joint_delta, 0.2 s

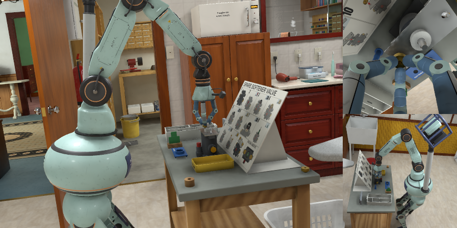R joints 1 15 120 1 37 167, 392 -3 128, -1 0 -100, -98 -20 1, 11, tips 0 -12 145, 12 7 145, -12 8 146. Torso joints 278. Base. Camera 99 -1384 449, 11 97 -19, 99 -13 -9

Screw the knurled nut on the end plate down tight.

R501494498504506326505t500493501i503503501m496501500 B500500500
